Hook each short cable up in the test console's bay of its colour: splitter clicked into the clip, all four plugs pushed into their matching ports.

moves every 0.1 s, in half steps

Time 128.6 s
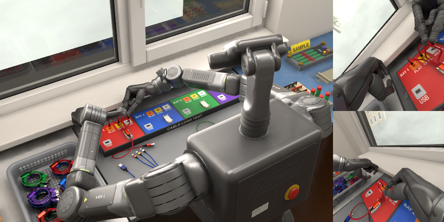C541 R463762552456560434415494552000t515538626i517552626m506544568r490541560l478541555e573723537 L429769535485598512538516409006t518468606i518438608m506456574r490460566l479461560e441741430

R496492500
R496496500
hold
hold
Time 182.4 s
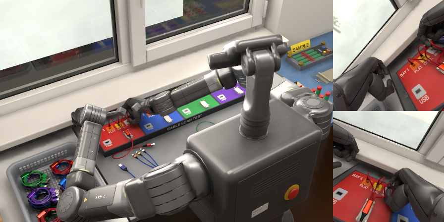C541 R463776555459591499450479584000t518536605i519554606m507544571r490540563l479539557e567706540 L429769535485598512538516409006t518468606i518438608m506456574r490460566l479461560e441741430

R502494502496506496500t502513493i503488493m500500497l500500498 L500498498
R501488508487516491500t503522486i505480486m500500497r500500497l500500498 L493498495
R501490508483518492500t504527480i506477480m500500497r500500497l500500498 L489498491
R500500504489512493500t504528479i506476479m500500497l500501498 L487498491
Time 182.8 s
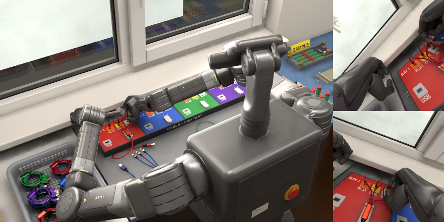C541 R463775556463593495457487589000t518537606i519553608m507544567r490540560l479540554e565703539 L427769534485598512538516409006t518468606i518438608m506456574r490460566l479461560e440741429

R502508500496506496500i506475478m500500497r500501497l500501498 L491496493
Rm500500497l500501498
Rm500501498
hold
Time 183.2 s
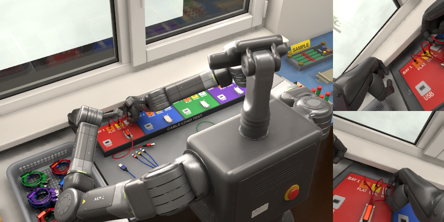C541 R463776556464593494459490591000t517538606i519554608m507545563r490541557l478541552e564704539 L426769533485598512538516409006t518468606i518438608m506456574r490460566l479461560e440741428

Ri507474477r500501499l500501499 L502498500
hold
R502502500
R504504500500500498500r499501499
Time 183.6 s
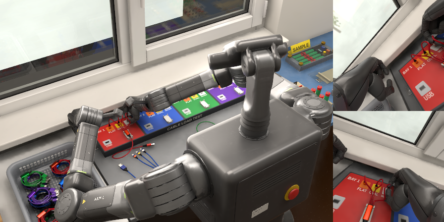C541 R463776556464593494459490591000t517538606i519554608m507545563r490542556l478542551e564704539 L426769533485598512538516409006t518468606i518438608m506456574r490460566l479461560e440741428

R502506500502500498500
R502508498502500498500
R504510500502500498500
R504512500
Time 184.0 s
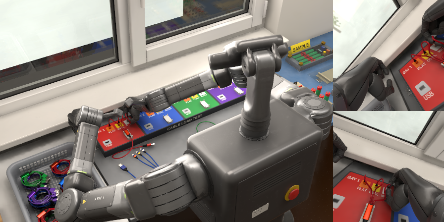C541 R463777556465594495459489590000t517538606i519554608m507545563r490542556l478542551e563704538 L426769533485598512538516409006t518468606i518438608m506456574r490460566l479461560e440741428

R504512500500500498500e492500497
R504514498502500496500
R504516498
R506516497
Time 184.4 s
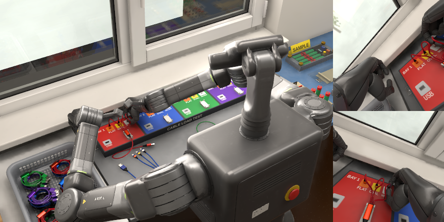C541 R463777556467594496459489590000t517538606i519554608m507545563r490542556l478542551e562703538 L426769533485598512538516409006t518468606i518438608m506456574r490460566l479461560e440741428

hold
hold
hold
R504506500t502515491i503485490 L514498495498504500500t499505500i499495500
R502500500t500499500i500499500 L525498488498510500500
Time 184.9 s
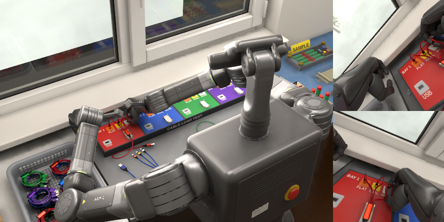C541 R463778556467594496459489590000t517538606i519554608m507545563r490542556l478542551e562704538 L427770533486598511536516408009t517470606i518436608m506456574r490460566l479461560e440741428

R502498500i500501500 L542498480498518498500t500504500
R502494500t500498500i500502500 L560496472496526498500
R517486506t500498500i500503500 L588496458494540499500
R534476517t500497500i499503500 L613496443492552497500e484490455
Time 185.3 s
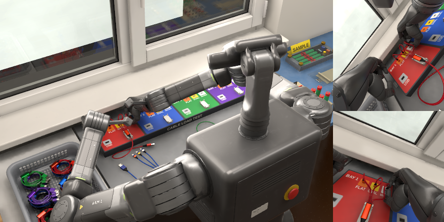C541 R465776557467594496459489590000t517535606i519556608m507545563r490542556l478542551e563703539 L442770526489599511515512402013t517472606i517433608m506456574r490460566l479461560e438741422

R553452527t500492501i498509499m500499504r500500503l500499503 L627496436490558497500e484488459
R565434534500498502500t500491501i498510499m500498507r500499504 L631498438490558497500e489492471
R589442550498496504500t500494501m500498508r500498507l501498506 L631500438490558497500
R612462562498492504500t500498499m500500506l501499503e619466527 L629498438489558495500
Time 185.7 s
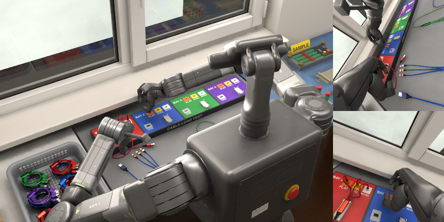C541 R480766565466594495457489590013t517527607i517566607m507543571r490541561l478540555e578695544 L468769512494600508474506404013t517472606i517433608m506456574r490460566l479461560e436740415

R627474568499492506500t500500499i500501500m499501504r500500504l500500503e628470518 L629498438489558495500
R627478564499492508500r500500502l500500502e625474506 L629500440490558497500
R627480564499492508500m500500502r500500502e620476497 L627508440492556497500
R621480565499490506500 L615518445492552497500
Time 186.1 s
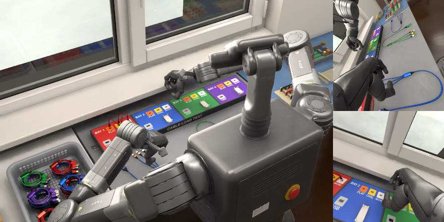C541 R506761579461592493453487587013t517527606i517567607m506544574r490541565l478540558e604689546 L494771500498600503438501421013t517472606i517433608m506456574r490460566l479461560e437740417

R606482556499492506500r500500502l501500501 L575536463494534497500
R583482545501494506500 L533546483496516498500
R546490524 L506534495
Rl500499501 L500512498
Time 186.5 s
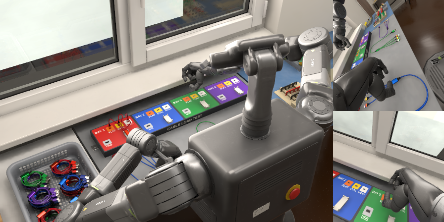C541 R521759587458590491450485585013t517527606i517567607m507543574r490541566l479540559e618685543 L502778496499600500430499429013t517472606i517433608m506456574r490460566l479461560e440744418

hold
hold
hold
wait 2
R500498496 L498498498
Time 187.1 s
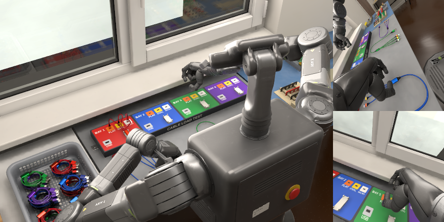C541 R520759587459591491450485585013t517527606i517567607m507543574r490541566l478539560e618685544 L501778496499600500430500429013t517472606i517433608m506456574r490460566l479461560e440744418

R498498496
hold
hold
hold
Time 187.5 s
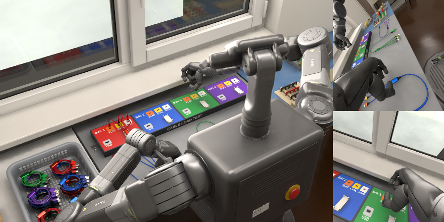C541 R520759586459591491450485585013t517527606i517567607m507543574r490541566l478539560e618685544 L501778496499600500430500429013t517472606i517433608m506456574r490460566l479461560e440744418

L504524496
L505548493500502500500
L505550493
L502536498
